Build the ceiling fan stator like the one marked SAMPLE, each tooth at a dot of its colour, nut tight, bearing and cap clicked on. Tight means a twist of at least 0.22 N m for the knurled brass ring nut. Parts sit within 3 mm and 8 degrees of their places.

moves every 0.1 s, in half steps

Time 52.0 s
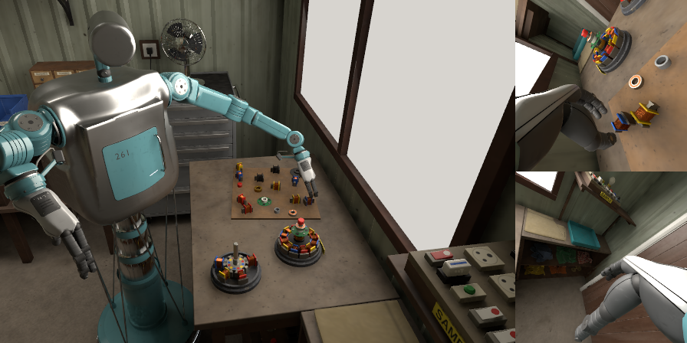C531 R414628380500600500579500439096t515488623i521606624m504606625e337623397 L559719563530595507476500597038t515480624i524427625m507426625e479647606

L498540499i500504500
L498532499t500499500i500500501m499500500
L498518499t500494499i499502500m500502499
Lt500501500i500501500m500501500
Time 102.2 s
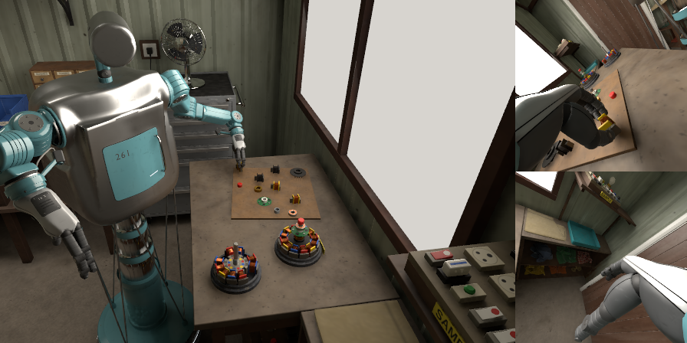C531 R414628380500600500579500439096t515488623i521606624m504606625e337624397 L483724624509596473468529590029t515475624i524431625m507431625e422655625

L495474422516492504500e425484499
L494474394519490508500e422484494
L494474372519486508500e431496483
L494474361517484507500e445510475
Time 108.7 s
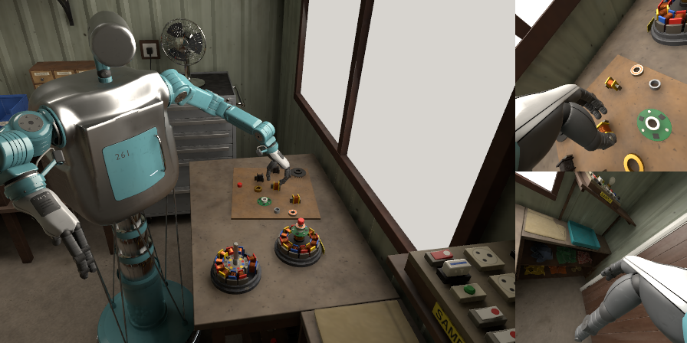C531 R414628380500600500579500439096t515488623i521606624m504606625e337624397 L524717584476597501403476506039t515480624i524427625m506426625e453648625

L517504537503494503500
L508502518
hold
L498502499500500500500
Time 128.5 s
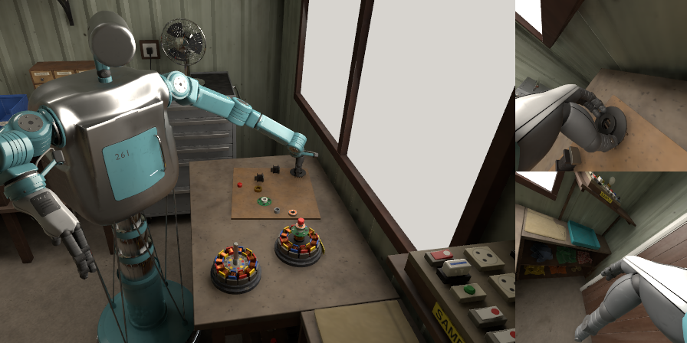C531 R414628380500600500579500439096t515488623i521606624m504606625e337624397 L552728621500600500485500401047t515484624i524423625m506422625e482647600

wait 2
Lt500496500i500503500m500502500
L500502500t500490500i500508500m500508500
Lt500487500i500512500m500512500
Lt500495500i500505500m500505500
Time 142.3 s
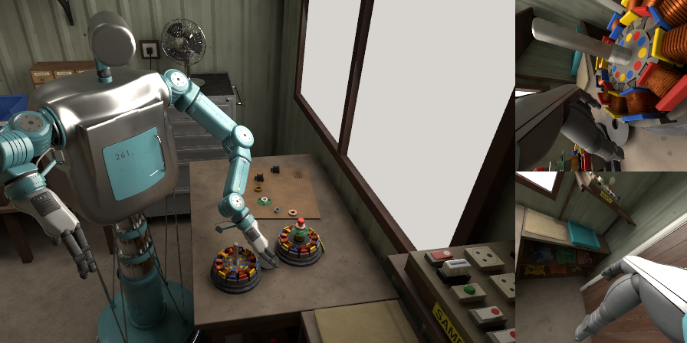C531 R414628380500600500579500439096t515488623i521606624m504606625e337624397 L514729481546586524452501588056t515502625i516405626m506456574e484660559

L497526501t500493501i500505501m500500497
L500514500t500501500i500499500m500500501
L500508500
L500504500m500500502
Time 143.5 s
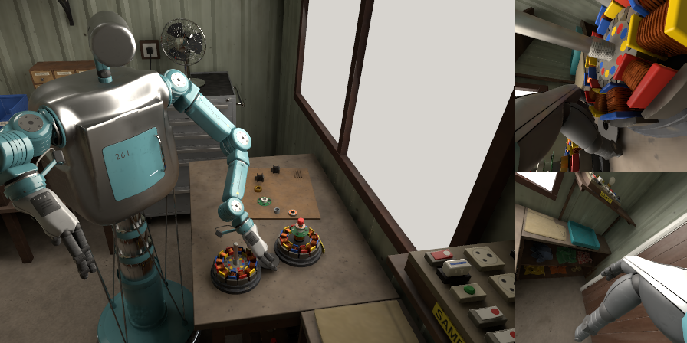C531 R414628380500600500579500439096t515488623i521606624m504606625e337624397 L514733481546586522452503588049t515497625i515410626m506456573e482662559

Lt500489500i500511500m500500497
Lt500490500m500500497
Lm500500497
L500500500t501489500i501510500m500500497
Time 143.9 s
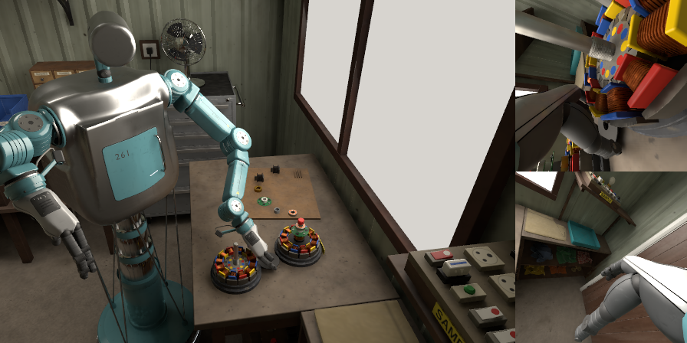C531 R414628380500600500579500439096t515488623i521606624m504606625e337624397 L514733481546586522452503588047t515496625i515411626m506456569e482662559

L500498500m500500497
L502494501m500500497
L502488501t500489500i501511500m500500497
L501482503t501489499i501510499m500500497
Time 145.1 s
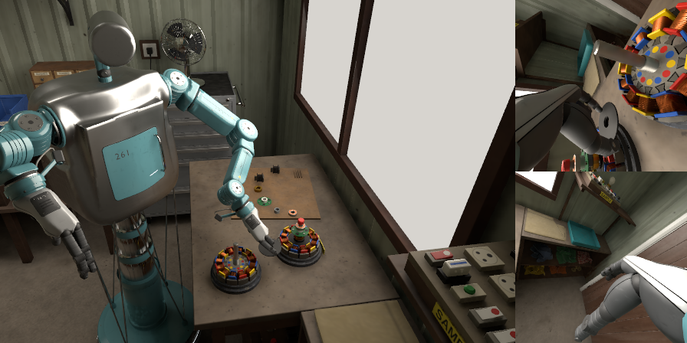C531 R414628380500600500579500439096t515488623i521606624m504606625e337623397 L514715481546586522452503588042t515492625i515414625m506456564e488655562

Lt500495500i500506500
L500498500t500494500
Lt501493500i501508500
Lm500499499
Li501507500
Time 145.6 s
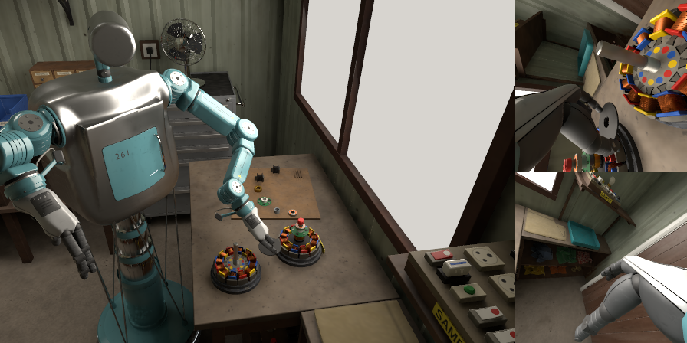C531 R414628380500600500579500439096t515488623i521606624m504606625e337623397 L514714481546586522452503588041t515492625i515415626m506456564e488654563

L498498504
L496494509
L492494519
L487494527
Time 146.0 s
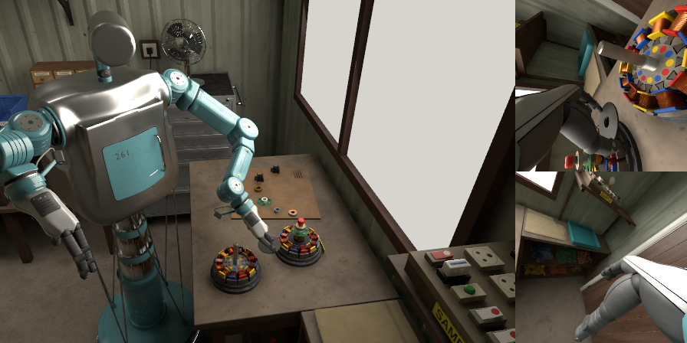C531 R414628380500600500579500439096t515488623i521606624m504606625e337623397 L513714483546586522452503588042t515492625i516415626m506455564e489654565

L482496534
L478496538
L474496541498500504500
L469496544496500509500
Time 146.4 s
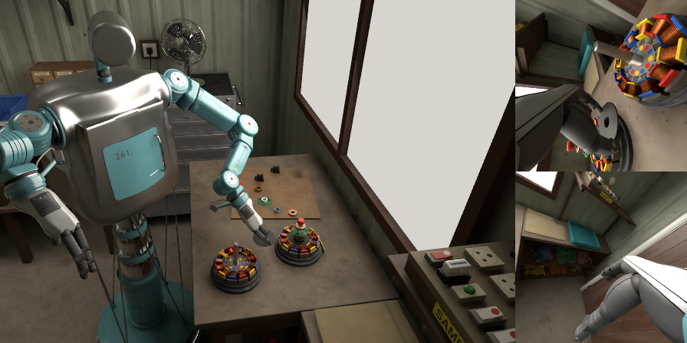C531 R414628380500600500579500439096t515488623i521606624m504606625e337623397 L508713491546586522452503588042t515492625i516415626m506455564e488654573

L465498542495498513500
L464498541495498517500e501484544
L459498537493498521500
L456498534490500524500
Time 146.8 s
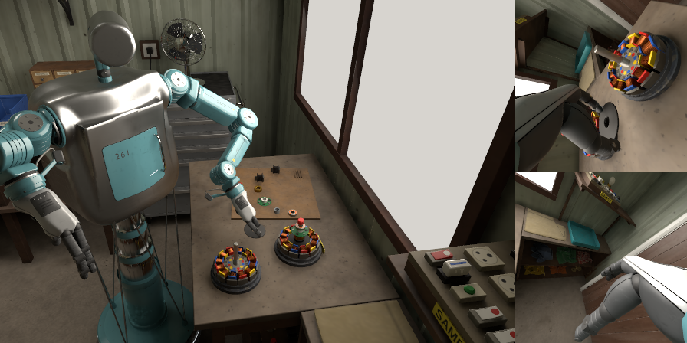C531 R414628380500600500579500439096t515488623i521606624m504606625e337623397 L500712500534592518451501587042t515492625i516415626m506455564e488651582

L456500529488500530500
L455502525488498534500
L455502520487496536500
L456504517485496537500
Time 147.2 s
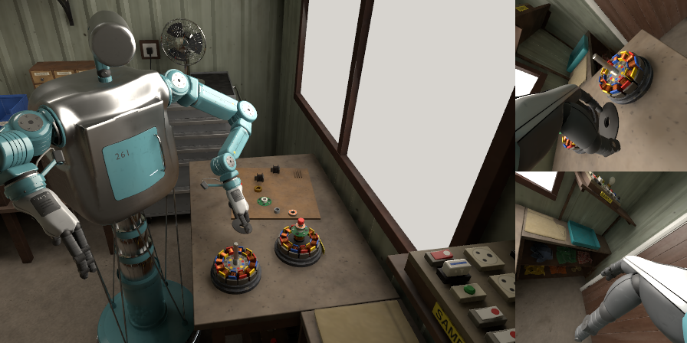C531 R414628380500600500579500439096t515488623i521606624m504606625e337623397 L489713505512599509450497587042t515492625i516415626m506455564e487647592

L459506511485496537500
L462510508485496537500
L467510506485496537500
L474512505485496537500
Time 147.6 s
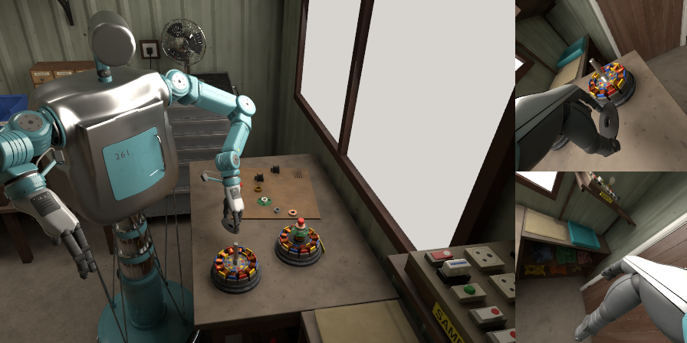C531 R414628380500600500579500439096t515488623i521606624m504606625e337623397 L480714507484599498449494586042t515492625i516415626m506455564e485644598

L483512504485494537500
L492512503485494537500
L500512504483494536500e508478506
L503512503483494536500e513478499
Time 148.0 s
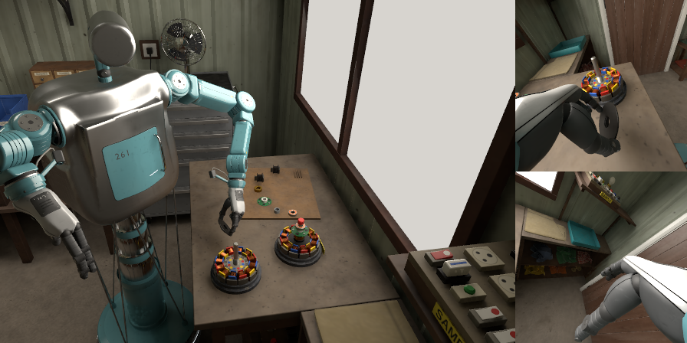C531 R414628380500600500579500439096t515488623i521606624m504606625e337623397 L476717507458590486448489585042t515492625i516415626m506455564e486641601

L506510502484494533500e511484494
L506508502489494528500e507492492
L506510502489494526500e500506496
L504512502489494528500e485526505
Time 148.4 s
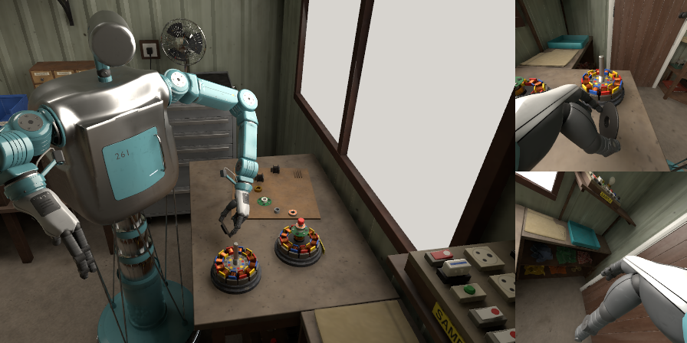C531 R414628380500600500579500439096t515488623i521606624m504606625e337623397 L477719507441577476447486584042t515492625i516415626m506455564e487640600

L504512502485494531500
L501512503484492533500
L501512503482490534500
L501514503481490535500
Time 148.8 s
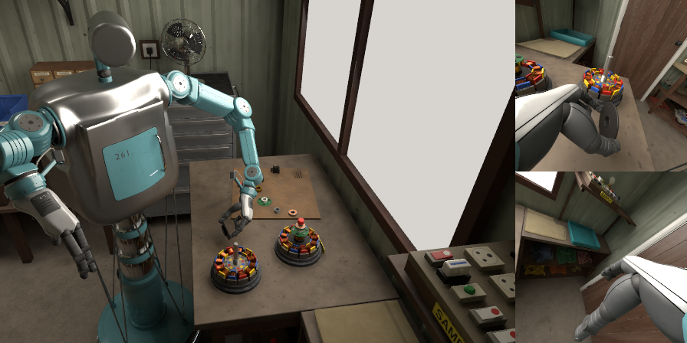C531 R414628380500600500579500439096t515488623i521606624m504606625e337624397 L477721507427558464446482582042t515492625i516415626m506455564e481649601

L503514503481490535500
L502514501483492532500
L502512501486492529500e465548481
L499512502488492525500e465544481
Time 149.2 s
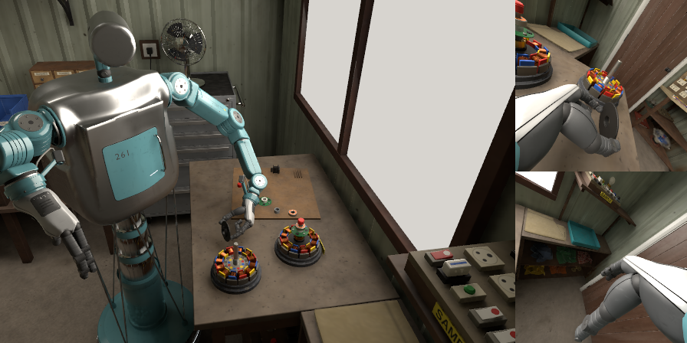C531 R414628380500600500579500439096t515488623i521606624m504606625e337623397 L477723507418534453445480581042t515492625i516415626m506455564e473660598

L498512504491494522500e469538481
L499508502492494519500e477530482
L500506500494496515500e482522486
L500506500494498508500
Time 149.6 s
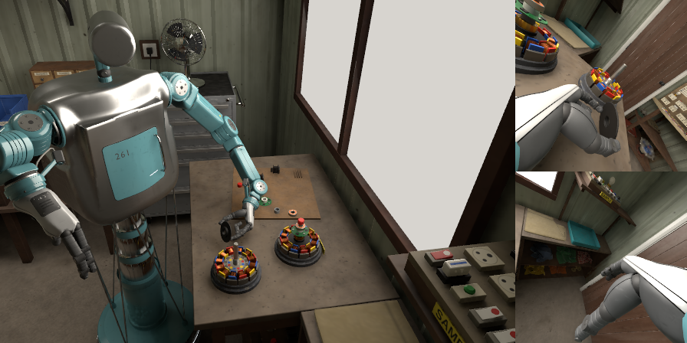C531 R414628380500600500579500439096t515488623i521606624m504606625e337623397 L477724508417519448445477580042t515492625i516415626m506455564e468667594

L500504500496498505500
hold
hold
L500502500
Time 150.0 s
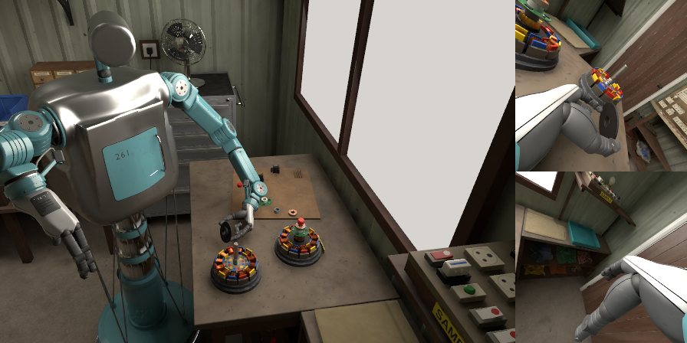C531 R414628380500600500579500439096t515488623i521606624m504606625e337624397 L477724508417516447445477580042t515492625i516415626m506455564e467668593

L500506500
L501510498
L501512498
L500512500
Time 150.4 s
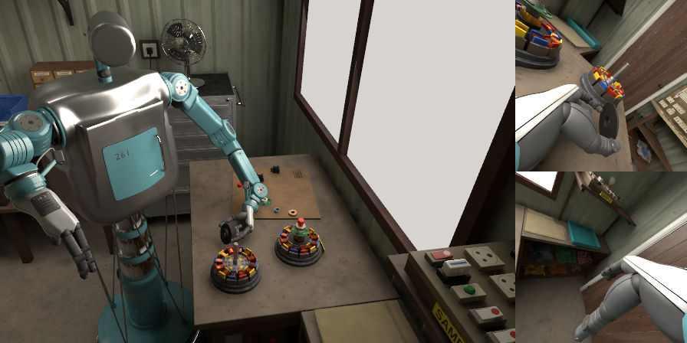C531 R414628380500600500579500439096t515488623i521606624m504606625e337624397 L477727507417516447445477580042t515492625i516415626m506455564e467669591

L500510500
L504508502501504498500
L507506503502508496500
L509504504500508494500
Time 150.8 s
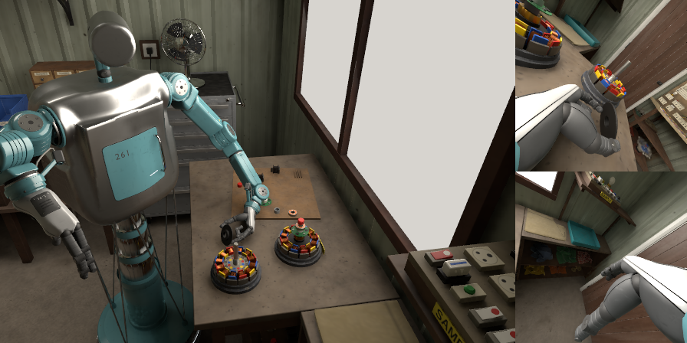C531 R414628380500600500579500439096t515488623i521606624m504606625e337624397 L478728508415518450447478582042t515492625i516415626m506455564e467669589

L509504504500508494500
L509504504499508493500
L509506504499508493500
L507506503499508493500t499505500i499495500m500501509
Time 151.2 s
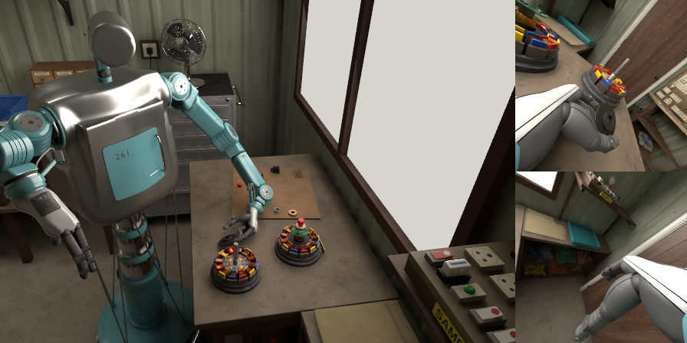C531 R414628380500600500579500439096t515488623i521606624m504606625e337624397 L480730509413522455451481585033t516485625i516421625m506455564e469669586

hold
Lm500501508
Lm500500504
hold
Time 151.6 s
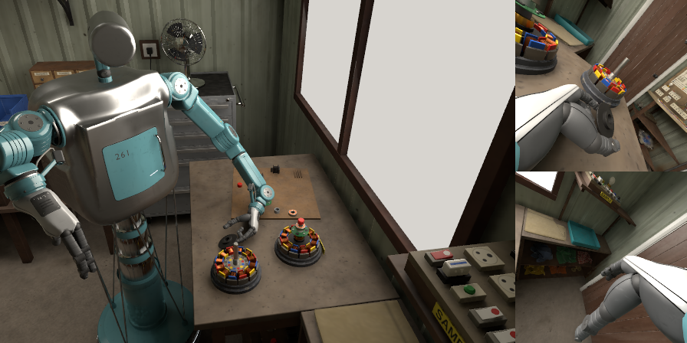C531 R414628380500600500579500439096t515488623i521606624m504606625e337624397 L480730509413523456452482586041t515491625i515415625m506456574e470669584

hold
L506500502501500498500
L511500505502500496500
L520498510502502494500
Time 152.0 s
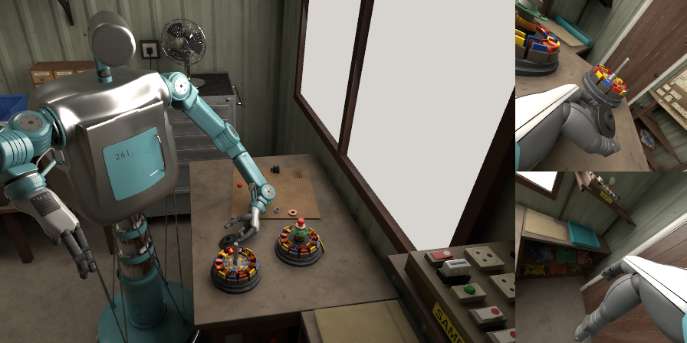C531 R414628380500600500579500439096t515488623i521606624m504606625e337624397 L482730510413525456452482586041t515492625i515415625m506456574e470669584

L527496513503502493500
L533492516505502489500
L534490516505502487500
L534484518505502483500
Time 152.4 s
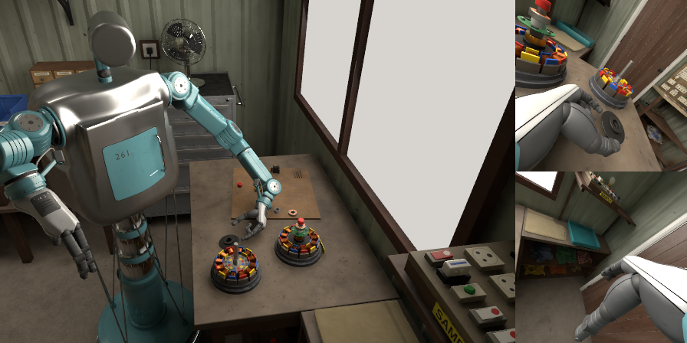C531 R414628380500600500579500439096t515488623i521606624m504606625e337624397 L489728513415533459452483586041t515492625i515415625m506456574e473666586

L533476516505504478500
L525466512508504471500
L515456506510504465500
L499450502511504461500
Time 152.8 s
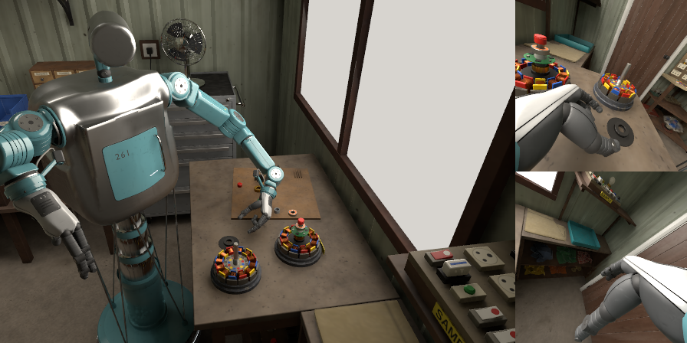C531 R414628380500600500579500439096t515488623i521606624m504606625e337624397 L494721516424554464451489586041t515492625i515415625m506456574e476659596

L489450495510504461500
L483454493510504461500e514438549
L480462492509504463500e517440537
L482470491504502469500
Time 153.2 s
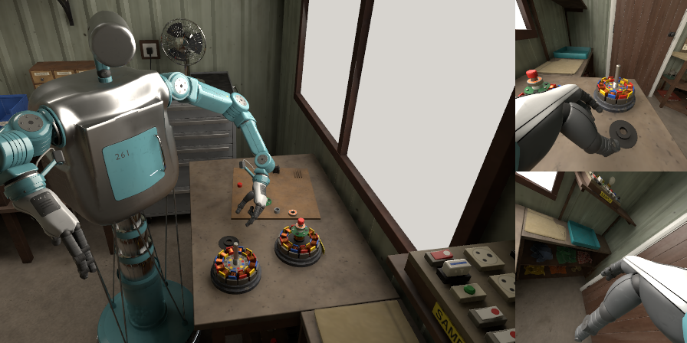C531 R414628380500600500579500439096t515488623i521606624m504606625e337624397 L491713515442576471451497587041t515492625i515415625m506456574e479646607

L486480492502500479500
L493490497500500489500
hold
hold
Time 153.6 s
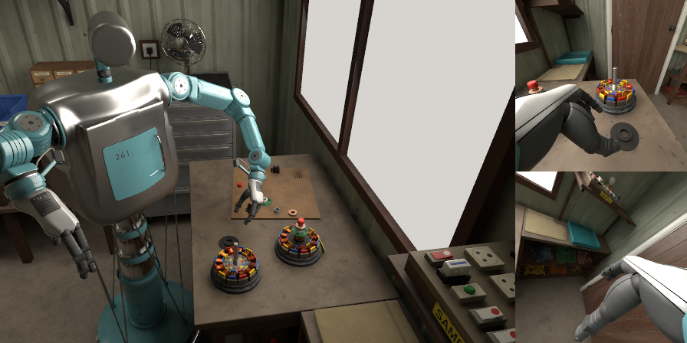C531 R414628380500600500579500439096t515488623i521606624m504606625e337624397 L490711514448580470451500587041t515492625i515415625m506456574e480642609

hold
Lt500501500i501498500
Lt500505500i502493500m499499511
Lt500511501i505486501m498490532
Lt501512500i505486500m499461546
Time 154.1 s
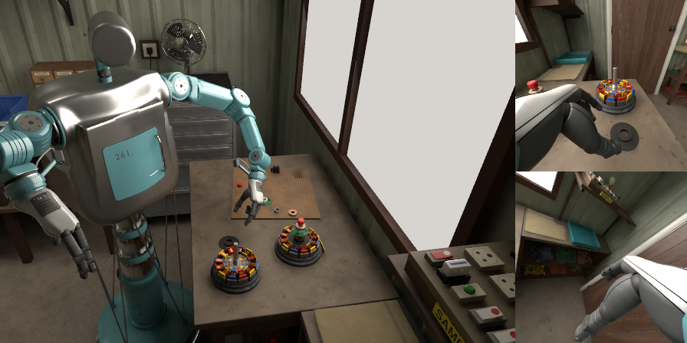C531 R414628380500600500579500439096t515488623i521606624m504606625e337624397 L490711514448580470451500587051t515497625i517406626m506456589e480642609

Lt500513498i506488498m501441536
Lt500510498m502450517
hold
Li501497499m501491499
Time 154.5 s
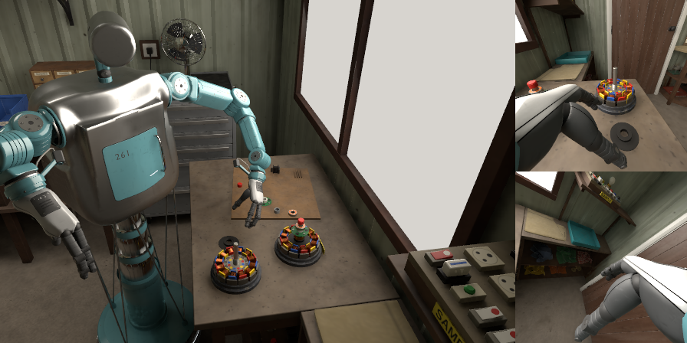C531 R414628380500600500579500439096t515488623i521606624m504606625e337624397 L490711514448580470451500587096t515511623i523397625m506397626e480642609

Li501497499
hold
hold
hold
hold
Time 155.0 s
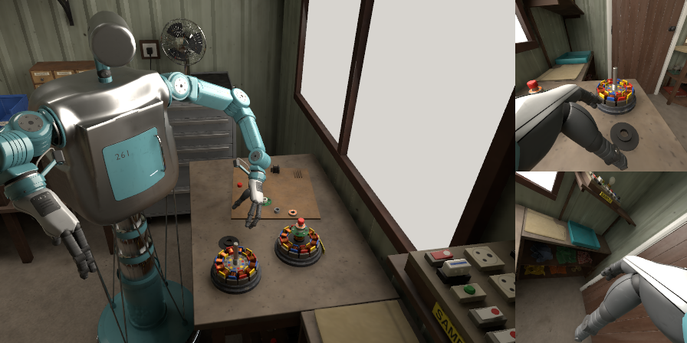C531 R414628380500600500579500439096t515488623i521606624m504606625e337624397 L490711514448580470451500587096t515512623i524394624m507394625e480642609

L497504497503500497500t500492501i500504501m500505500
L493506495506500492500t500486501i500510501m500510500
L489510491508498486500t500485501i500512501m500513501
L483514489512498481500t500488500i500508499m500513500
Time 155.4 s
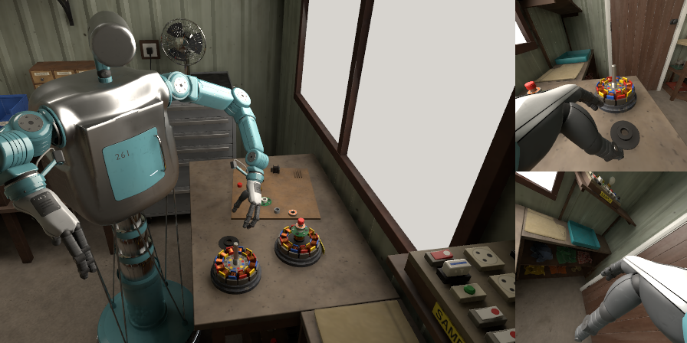C531 R414628380500600500579500439096t515488623i521606624m504606625e337624397 L489713513453584473450500587080t515499624i524405626m507403625e481641608

L478516485514498477500t500488500i500508499m500512500
L476516484514498476500t500493500i500510500m500512500e490526494
L477520482517496475500t500494500i500512500m500511500e478546491
L478522480518494471500t500496500i500505500m500505500
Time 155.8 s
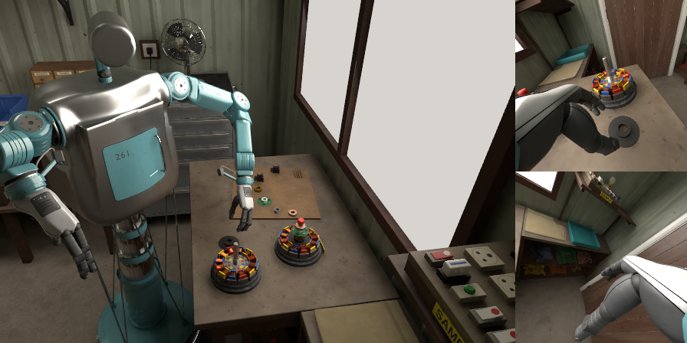C531 R414628380500600500579500439096t515488623i521606624m504606625e337624397 L484717510468593483449499586056t515488624i523417626m507419625e479646607

L478522480517494468500i500504500m500503500
L478522480517496468500t500501500i500501500
L479522483516496472500t500497500i500503500m500503500
L481518483514496476500t500498500m500501500
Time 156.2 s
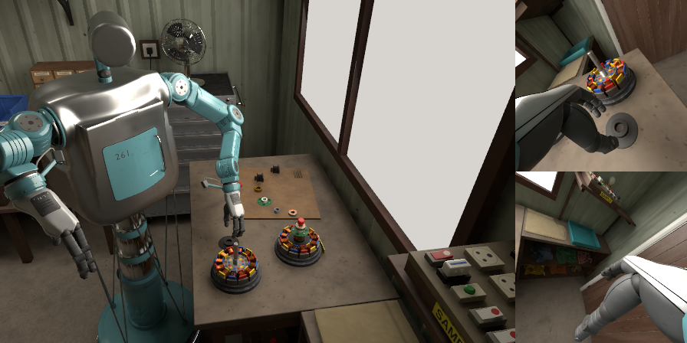C531 R414628380500600500579500439096t515488623i521606624m504606625e337624397 L480722506490599494445499584050t515486624i523421626m507422625e473658601

L486514488512498481500t500496500i500502500m500502500
L490510492507500488500t500499500m500499500
L494506498505500493500
L498502499t500501500
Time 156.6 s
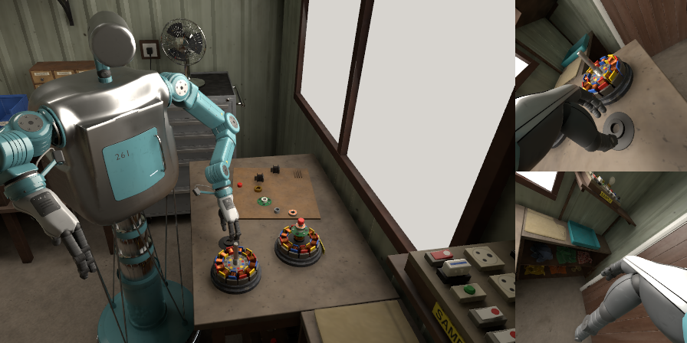C531 R414628380500600500579500439096t515488623i521606624m504606625e337624397 L478724505500600500444500583046t515484624i523423626m507422625e470664597

hold
hold
L500520500
L500540500498500499500
